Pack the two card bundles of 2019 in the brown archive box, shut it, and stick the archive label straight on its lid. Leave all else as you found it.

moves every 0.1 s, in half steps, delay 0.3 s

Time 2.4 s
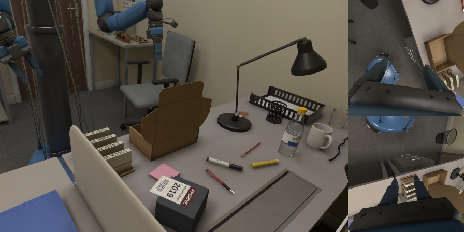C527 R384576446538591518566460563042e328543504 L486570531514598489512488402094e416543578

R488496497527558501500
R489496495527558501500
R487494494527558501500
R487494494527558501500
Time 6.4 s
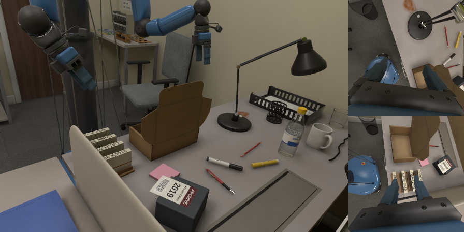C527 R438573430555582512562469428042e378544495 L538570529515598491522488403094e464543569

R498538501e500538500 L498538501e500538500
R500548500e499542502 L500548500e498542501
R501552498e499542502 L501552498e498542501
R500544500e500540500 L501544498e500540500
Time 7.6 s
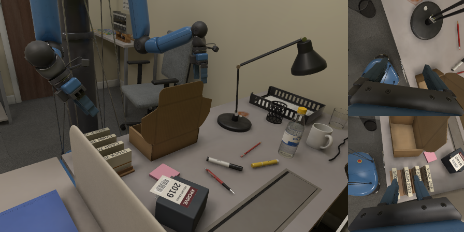C527 R438597429555582512562469428042e378565495 L538594529515598491522488403094e464564569

hold
hold
hold
R503508497503500503500
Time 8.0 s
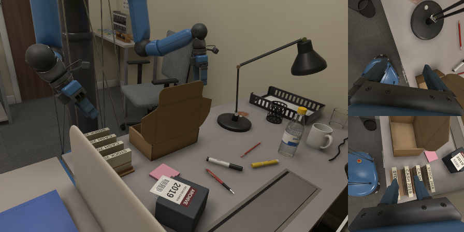C527 R438598429555582512562469428042e379569495 L539595529515598491522488403094e464568569

R506516493509500507500
R510530486513500512500
R514542481518500516500
R516546480522500519500
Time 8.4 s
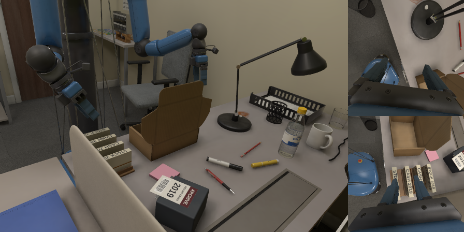C527 R439599429554583514562472427042e379569494 L539595529515598491522488403094e464568569

R516550480522502519500
R511554484517502515500
R507558491510500509500 L500500500
R504556495505500504500
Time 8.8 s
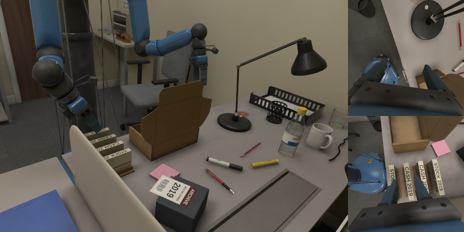C527 R442609425544586526564491424042e383568484 L539595529515598491522488403094e464568569

R501550498
R498534499
R498518499
R500508500
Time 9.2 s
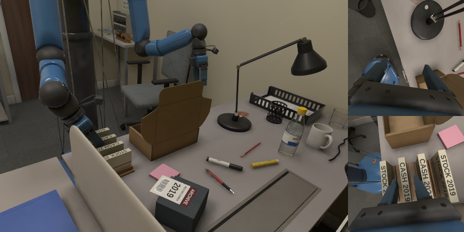C527 R444621423538586533564501424042e387566476 L539595529515598491522488403094e464568569

hold
hold
R500498500500500500460
R500500500500500500460
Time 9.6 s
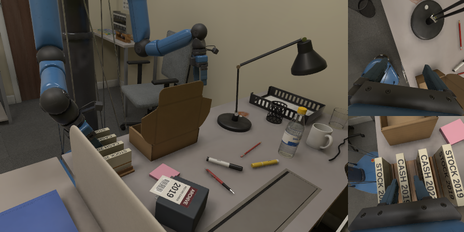C527 R443625423539586533564500423042e387566476 L539595529515598491522488403094e464568569

R500500500500500500460
hold
hold
R500498500500500500472
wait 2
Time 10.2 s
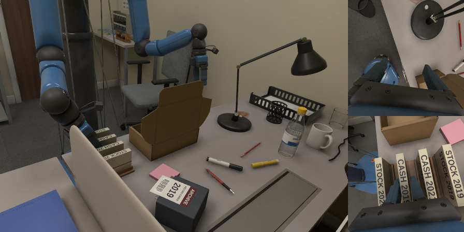C527 R443625423538586533564500423022e387566476 L539595529515598491522488403094e464568569

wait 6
R498498501
hold
hold
hold
R500490500
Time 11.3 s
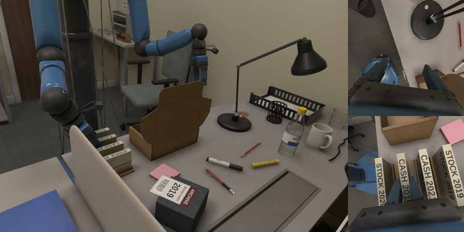C527 R443625423538586533564500423022e387566476 L539595529515598491522488403094e464568569

R500480500498500499500
R499460502497500497500
R499440502493500494500
R501424504486500490500
R508420508481498486500
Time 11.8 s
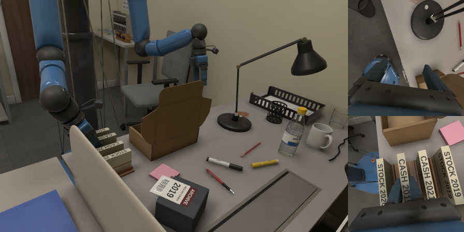C527 R443623423539587532564500423022e387567477 L539595529515598491522488403094e464568569

R533438515480498490500
R558462522481498495500
R579484528482498497500
R589496531484498500500
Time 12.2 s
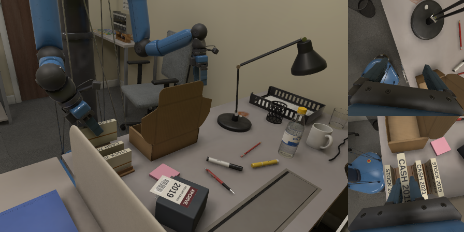C527 R444608424545586523564487424022e384568482 L539595529515598491522488403094e464568569

R592502536482496499500
R593504540482498497500
R590506544486500492500
R588508548491500489500
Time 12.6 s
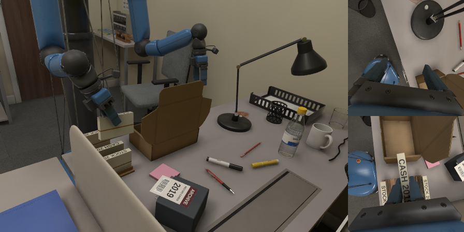C527 R460603430546588511565476428022e386568486 L539595529515598491522488403094e464568569

R587508551494500486500
R587504553497500482500
R584502557499500481500
R574500556502500480500
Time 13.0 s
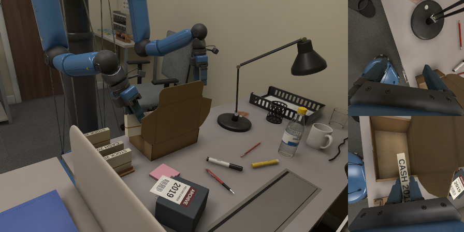C527 R480605440550587502564465432022e389568487 L539595529515598491522488403094e464568569

R555500542500500484500
R534498528501500490500
R515498513
hold
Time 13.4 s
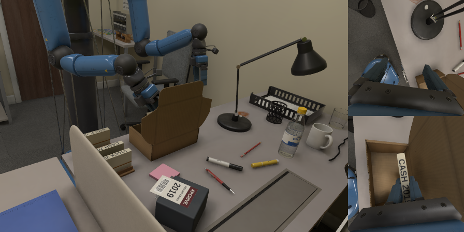C527 R499605452561579501559456433022e392568489 L539595529515598491522488403094e464568569

hold
hold
hold
hold
